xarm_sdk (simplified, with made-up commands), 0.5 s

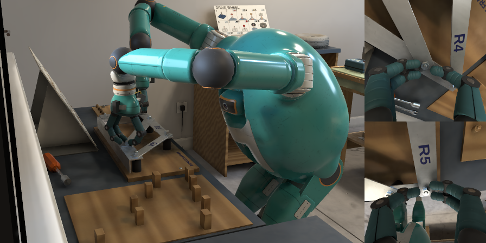R 388 -201 56, 0 0 -100, -7 -100 0, 17, tips 0 -18 129, 12 15 130, -12 17 131. L 520 85 55, -1 0 -100, -53 85 0, 16, tips 0 18 129, 12 -17 131, -12 -15 130. Base. Camera 830 1262 504, -36 -88 -30, -93 37 1
right.set_servo_cartesian([388.3, -201.4, 56.4, 179.8, -0.2, -4.0])
right.set_gripper_position(112)
right.move_thumb(0.0, -17.5, 129.5)
right.move_index(11.5, 15.2, 130.3)
right.move_middle(-11.5, 17.1, 130.9)
left.set_servo_cartesian([519.6, 85.4, 55.3, 179.9, -0.5, -147.7])
left.set_gripper_position(110)
left.move_thumb(0.0, 17.6, 129.3)
left.move_index(11.5, -16.6, 130.9)
left.move_middle(-11.5, -15.1, 130.1)
base.move(0.0, 0.0, 0.0)

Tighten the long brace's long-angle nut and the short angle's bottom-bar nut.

right.set_servo_cartesian([387.0, -198.3, 56.1, 179.8, -0.3, 41.6])
right.set_gripper_position(113)
right.move_thumb(0.0, -18.2, 129.5)
right.move_index(11.5, 15.4, 130.8)
right.move_middle(-11.5, 16.8, 130.8)
left.set_servo_cartesian([515.5, 85.9, 56.3, 179.9, -0.5, -102.2])
left.set_gripper_position(113)
left.move_thumb(0.0, 17.5, 129.1)
left.move_index(11.5, -17.0, 131.3)
left.move_middle(-11.5, -16.4, 130.6)
base.move(0.0, 0.1, 0.0)
